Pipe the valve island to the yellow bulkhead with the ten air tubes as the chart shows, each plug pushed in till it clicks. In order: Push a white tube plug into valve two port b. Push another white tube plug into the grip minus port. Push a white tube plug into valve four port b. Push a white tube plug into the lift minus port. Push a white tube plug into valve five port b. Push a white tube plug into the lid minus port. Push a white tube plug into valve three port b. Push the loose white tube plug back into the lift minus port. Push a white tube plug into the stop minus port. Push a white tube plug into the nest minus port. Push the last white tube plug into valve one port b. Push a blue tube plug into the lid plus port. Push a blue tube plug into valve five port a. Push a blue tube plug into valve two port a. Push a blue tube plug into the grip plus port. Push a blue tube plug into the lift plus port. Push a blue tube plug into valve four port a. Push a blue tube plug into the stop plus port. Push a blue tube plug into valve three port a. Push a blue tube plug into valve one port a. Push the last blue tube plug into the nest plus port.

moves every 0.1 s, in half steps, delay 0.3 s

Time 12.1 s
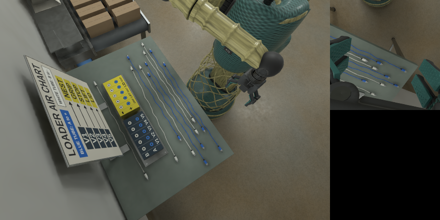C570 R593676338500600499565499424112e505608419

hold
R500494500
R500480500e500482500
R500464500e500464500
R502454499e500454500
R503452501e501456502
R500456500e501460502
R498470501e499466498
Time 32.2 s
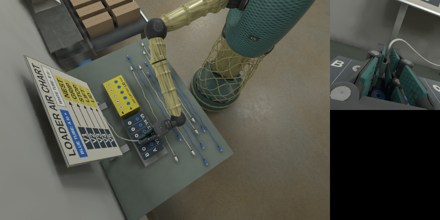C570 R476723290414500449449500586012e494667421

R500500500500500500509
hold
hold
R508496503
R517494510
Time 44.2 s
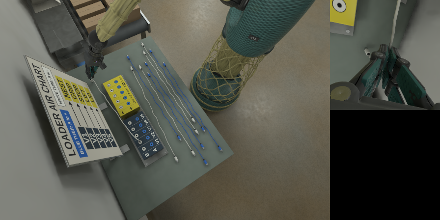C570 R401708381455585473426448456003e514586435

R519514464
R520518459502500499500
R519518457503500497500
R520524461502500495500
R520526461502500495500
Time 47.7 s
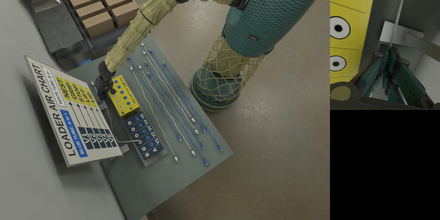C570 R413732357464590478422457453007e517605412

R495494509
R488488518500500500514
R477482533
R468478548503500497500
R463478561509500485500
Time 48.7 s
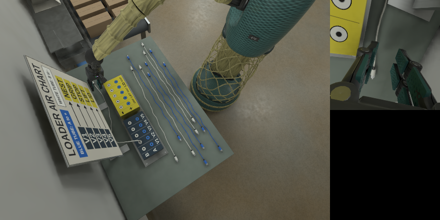C570 R402727374475596485418471451034e510605421

R484504529505500491500
R490504517
hold
hold
hold
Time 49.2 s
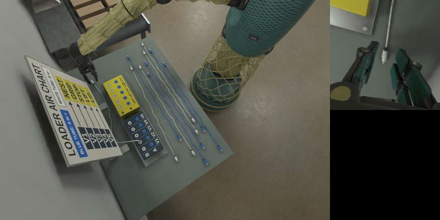C570 R394728385491599494415490449034e501616425

hold
R501508497500498500490
R500520496500494500500
R498534494500488500500
R497540493500482500500
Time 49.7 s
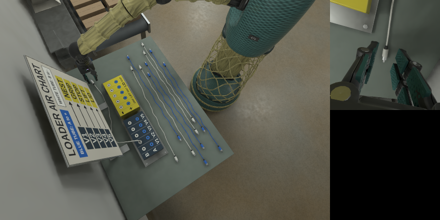C570 R394729386491599494415489449034e500617426

R500540494498486501500
R500534496499494503500
R501522497
R502512499500498500500
R503506501
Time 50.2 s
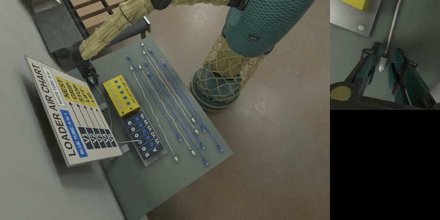C570 R393739384492599493421489440024e497623426

hold
R502500499
R502500499500500500476
hold
hold
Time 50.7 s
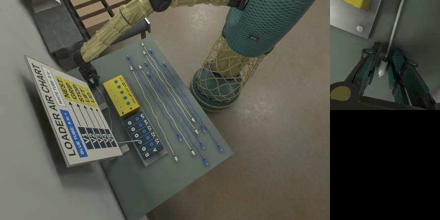C570 R393742384491599493422489439024e497626426

hold
hold
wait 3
R499486503
R498470505
R498448510496502502500
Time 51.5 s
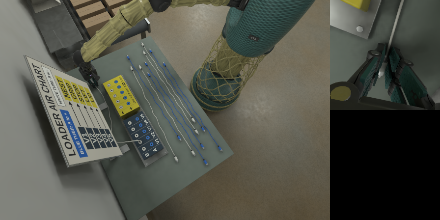C570 R393742384492599493422489439012e497626426

R497426514494506502500
R500402515491510504500
R507388517485512506500
R521378513482516508500
R535376511479520507500
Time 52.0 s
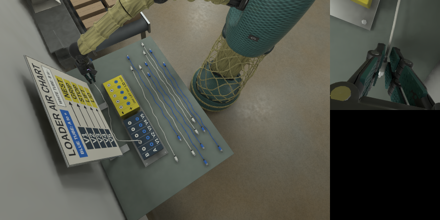C570 R392729387490599490420486442012e498618429

R548378506477520507500
R554382499474520506500
R557386487473522507500
R556390474471522508500
R552394454471522508500
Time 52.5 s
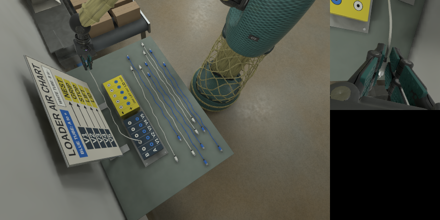C570 R400696389479594473413469461012e509587442

R547400437471522508500
R543408423469522509500
R540414414467522510500
R538416410465522510500
R540416409465520510500
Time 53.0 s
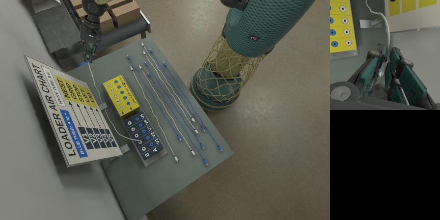C570 R414667377464581454411455491012e527564453

R537414408465520510500
R535416409465520510500
R526418407465522510500
R508416406465522508500
R480420406465520508500
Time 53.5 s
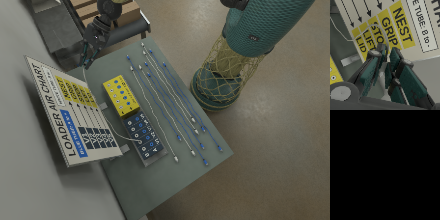C570 R425644352446560441417450524012e539556454

R456432410465518510500e450540480
R438468420466516508500e420560486
R438510435468516507500e397574498
R469562472472518505500e384576534
R508600508473518503500e388572558
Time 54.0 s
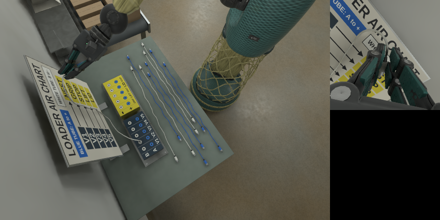C570 R421623327431536438428457555012e539559447

R532614525470516502500e398572556
R541616524472512501500e416572538
R543620521474510500500e431572521
R541622524474508500500e441572505
R540620527477508501500
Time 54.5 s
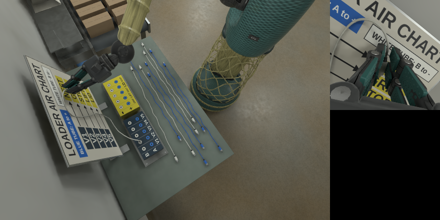C570 R419644325420518443441474576012e513577452

R541620526478506500500
R546620526478506500500e460572482
R550618531481504501500e468570476
R557610537487502501500e475560478
R560604540492502501500e481554480
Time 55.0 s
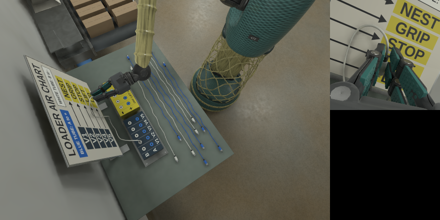C570 R431677331415506447447492585012e498596454

R549598534e485552474
R532592519e489552470
R517576510e493542473
R507556506e495534478
R503534503e496524486
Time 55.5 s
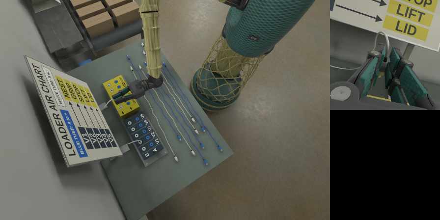C570 R444705340414500449449500586012e491612448

R503522501e498516490
R502510499
hold
hold
hold
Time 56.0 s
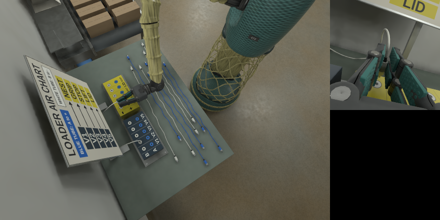C570 R446717341414500449449500586012e490621442

R500504500
R500510500
R500512500
R499510498
R502510499
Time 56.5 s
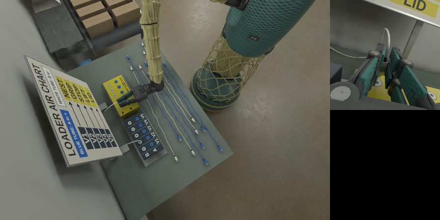C570 R446718341414501449449500586012e490621442

R502512499
R502514499
R500516500
R500520500
R500526500
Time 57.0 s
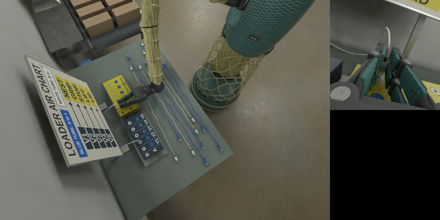C570 R446722341414500449449500586012e490624440

R500526500
R500518500
R500504500
R500496500
hold
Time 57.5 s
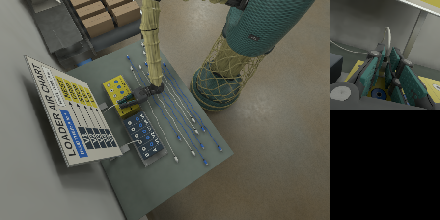C570 R446724341414498449449500586012e490627439

R503498501
hold
hold
R503498501500500500510
R503498501500500500509
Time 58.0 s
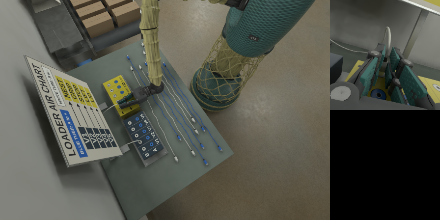C570 R446724341414500449449500586012e489626440

hold
hold
R505498502e505492496
R515494509
R531482517
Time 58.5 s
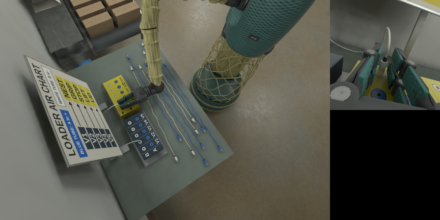C570 R446724341414500449449500586021e489626440

R548468527
R557444532500500500513
R557416532e507434547
R559404516500504489500e514426548
R562410487499510472500e518432538
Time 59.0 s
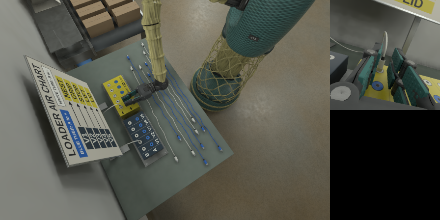C570 R454719346414501449449500586021e490622442

R564436456497516458500e520452511
R564472430498522449500e522476475
R563500417497524447500e522496449
R560510416495526448500
R557514419495530448500
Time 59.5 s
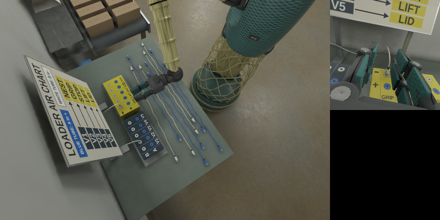C570 R470698343413521456458512590034e493605452

R556514422494530450500
R558514421492532451500
R556516422493534453500
R552516424494536455500
R554514423493538457500
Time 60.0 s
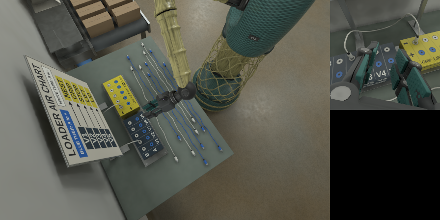C570 R486702320424561477495529596034e499607435

R556514422491540458500
R556514422490540461500
R555514420490542461500
R555514420491542463500
R556520418489544463500
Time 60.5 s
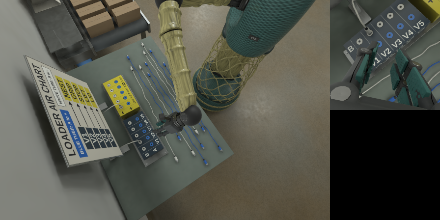C570 R501706298451587496542528586034e507618415

R558526417490544465500
R552540428491540469500
R539556444494534474500
R523564467494528481500
R507562486495520487500
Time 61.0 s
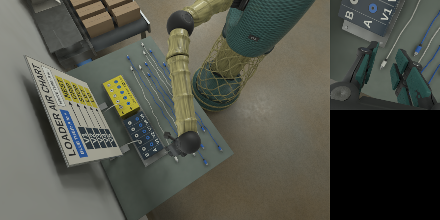C570 R517712276484599502580512558034e520635395

R500550500497512493500
R499532503498506496500
R500516500499502498500
hold
hold
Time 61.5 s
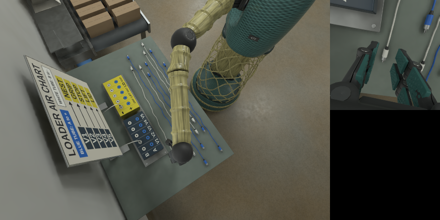C570 R521727270499600501592500540034e525649388

hold
hold
R501510502500500500490
R502520504500498500500
R502534506500496500500
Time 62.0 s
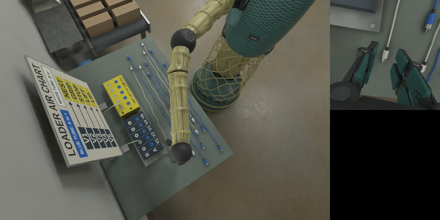C570 R521728270500600500592500540034e525651387

R502542506498494501500
R502540504498494501500
R501532502
R501522502
R501514502
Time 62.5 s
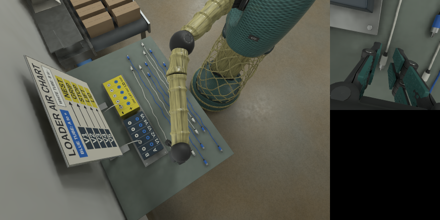C570 R521736271500600500590500543024e524654388

R500506500
hold
hold
R501498502500500500476
hold
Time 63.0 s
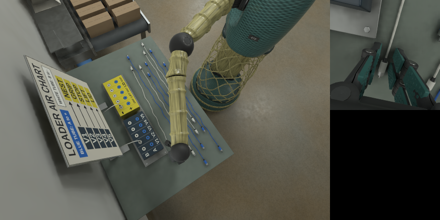C570 R521741271500600500590500544024e524657388

hold
hold
R502500499
hold
hold
R500486500
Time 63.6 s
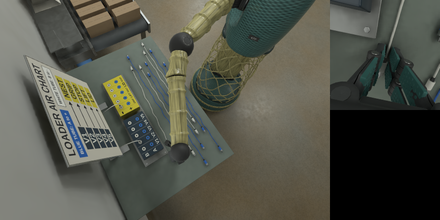C570 R521741271500600500590500544012e524656388

R500472500
R498452501500494506500
R497440503504488514500
R491432510506482526500
R484428518508474535500
R473432529510470544500
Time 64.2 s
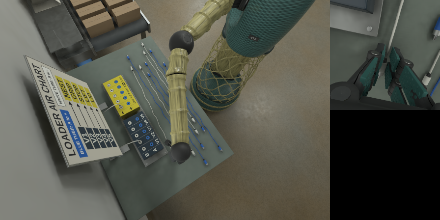C570 R521735271498600500589502545012e524653388

R464442539511468547500
R459456546513466547500
R456466549515466546500
R452476551515468546500
R453482553516468548500
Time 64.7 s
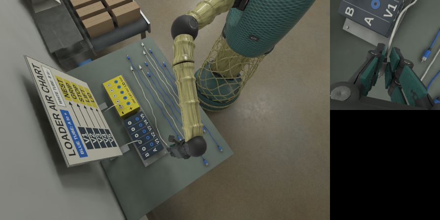C570 R515718277464593502571525566012e524634391

R453486553516466548500
R453486553516466548500
R453486554515468546500e494460526
R455486552515468546500
R453486553518468547500
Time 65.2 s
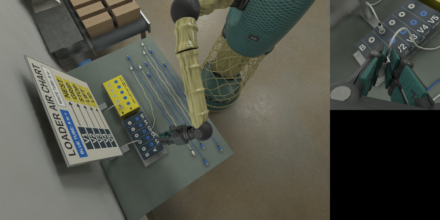C570 R503711291428569495531538587012e523618399

R453486553517468545500
R451490553515468546500
R448496552515468546500
R445512540514468544500
R444530526513468540500
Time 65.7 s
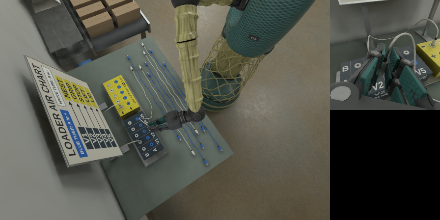C570 R490707305409535477486528595012e522607406

R448544500511474532500e501538476
R453546481507482523500e502548469
R458532472503492512500e497542477
R461518475e493532488
R471508482e494518496
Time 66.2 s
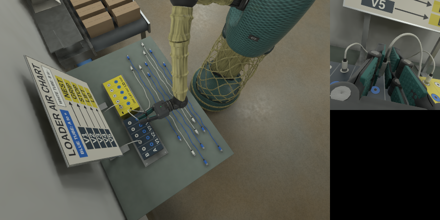C570 R475713314412504452452504588012e521609406

R482502488
R493500494
hold
hold
hold
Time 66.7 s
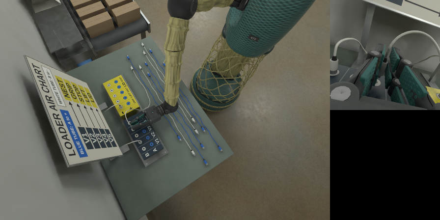C570 R465718308414500449449500586012e520617402

hold
hold
hold
R501508497
R503516497
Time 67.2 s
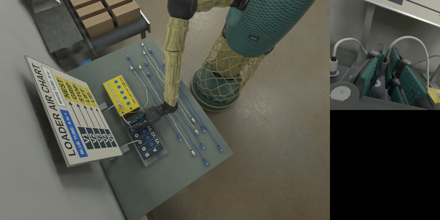C570 R465718308414500449449500586012e520617402

R503516497
R502512499
R503512501
R503516501
R502524499
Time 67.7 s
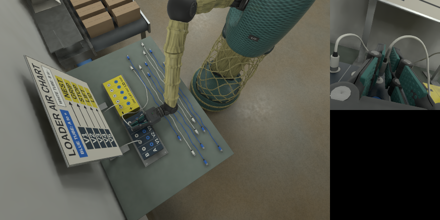C570 R465721308414500449449500586012e520619401

R502528499
R500526500
R500516500
R500506500
R500498500e503486503
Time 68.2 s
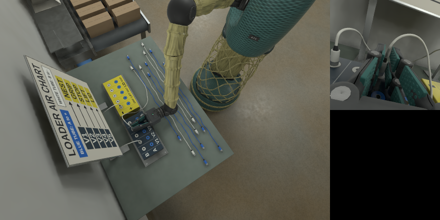C570 R465724308414499449449500586012e519623400

hold
R502500499
hold
hold
R502500499500500500510
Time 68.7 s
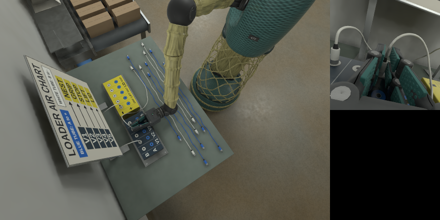C570 R465724308414500449449500586012e520622400

R502500499500500500509
hold
hold
R506496504
R515494509
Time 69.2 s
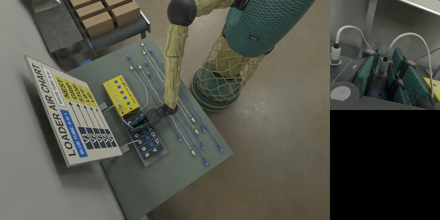C570 R466724308414500449449500586021e520622400

R529484518
R546470526
R555446533500500500513e515438520
R557418532e520416531
R546406541508494499500e515398552
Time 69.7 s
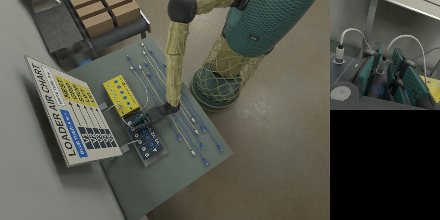C570 R470722311414500449449500586021e520619401

R524412557522486495500e503384585
R503434575534478492500e481392619
R484466591544474490500
R472494599547470489500
R470508598547468489500
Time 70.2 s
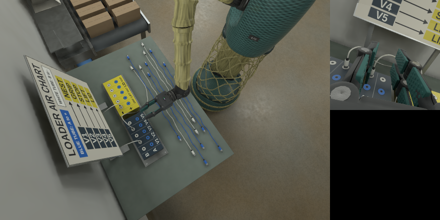C570 R482700323418508443442492581034e523595413

R469514596547468489500e482446623
R469516596550468490500e494452609
R470516593548468491500e508454592
R470514593547466489500e517458575
R470514593549466488500e518462564
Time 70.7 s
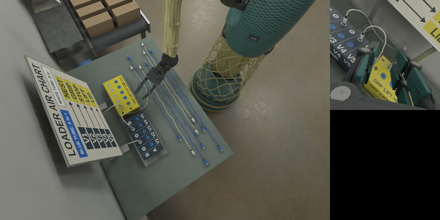C570 R475700349440543433420469552034e517575448

R468514594548466491500e517472549
R468516594548466491500e514480539
R469516596548466491500e509486531
R468512594548466491500e505492522
R469512596547466489500e499498513
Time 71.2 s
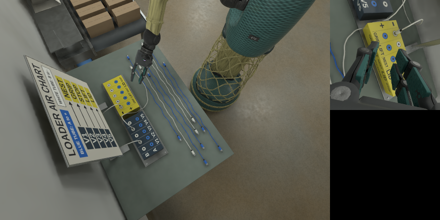C570 R467705375465575443408462507034e520565469

R467518596545466489500
R469528596545464489500
R471540586543466488500
R477554564537472489500
R486562539529478492500e469540452
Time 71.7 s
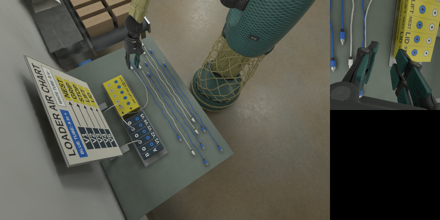C570 R458710401488595472410477462034e519564476

R494562516522484495500e472540449
R500550504514490496500
R502532499508494499500
R502516499
hold
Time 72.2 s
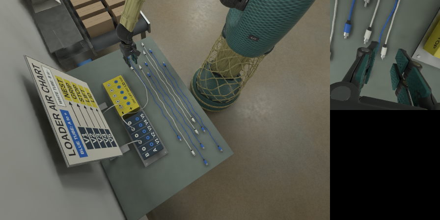C570 R454725414500600498420498440034e511573468

R502500499500500500500
hold
R500498500
R500502500500500500486
R502512499
R503526497500498500500
